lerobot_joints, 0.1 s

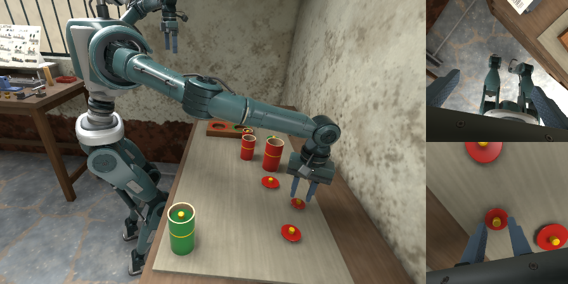R joints 72 66 -83 39 -87 79 -69, 434 -659 878, -1 0 -100, -66 75 1, 32. L joints 127 48 -93 123 -56 97 -104, 313 163 1160, 0 0 -100, 0 -100 0, 110. Torso joints 413. Base. Camera -18 -962 1321, 40 76 -51, 90 -44 4
{"right_j1.pos": 71.7, "right_j2.pos": 66.4, "right_j3.pos": -82.9, "right_j4.pos": 39.4, "right_j5.pos": -87.4, "right_j6.pos": 79.0, "right_j7.pos": -68.8, "right_grip.pos": 29, "left_j1.pos": 127.4, "left_j2.pos": 48.4, "left_j3.pos": -93.3, "left_j4.pos": 123.2, "left_j5.pos": -55.6, "left_j6.pos": 96.8, "left_j7.pos": -103.6, "left_grip.pos": 100, "t1.pos": 412.9, "forward.pos": 0.0, "left.pos": 0.0, "turn_left.pos": 0.0}

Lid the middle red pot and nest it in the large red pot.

{"right_j1.pos": 72.4, "right_j2.pos": 66.2, "right_j3.pos": -87.0, "right_j4.pos": 39.7, "right_j5.pos": -84.8, "right_j6.pos": 76.4, "right_j7.pos": -68.5, "right_grip.pos": 29, "left_j1.pos": 127.4, "left_j2.pos": 48.4, "left_j3.pos": -93.3, "left_j4.pos": 123.2, "left_j5.pos": -55.6, "left_j6.pos": 96.9, "left_j7.pos": -103.7, "left_grip.pos": 100, "t1.pos": 412.4, "forward.pos": 0.0, "left.pos": 0.1, "turn_left.pos": 0.0}
